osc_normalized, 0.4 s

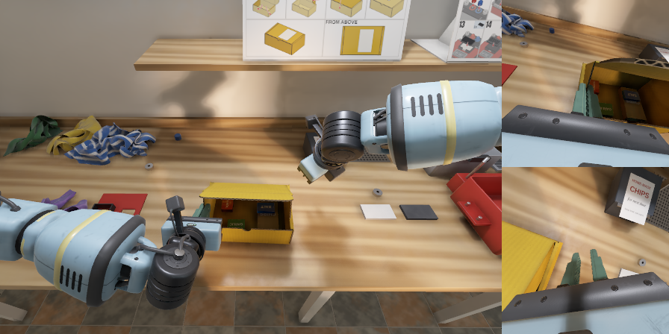R 566 -167 137, 41 -3 -91, 49 -83 25, 20. L 474 111 110, 89 -5 -46, -6 -100 -2, 2. Base. Head 0 46. Camera 166 0 571, 70 0 -71, 0 -100 0

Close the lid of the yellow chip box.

[0.061, 0.087, -0.042, -0.041, 0.056, 0.154, 1.00, 0.000, 0.000, 0.000, 0.000, 0.000, 0.000, 1.00, 0.000, 0.000, 0.000, 0.000, 0.000]
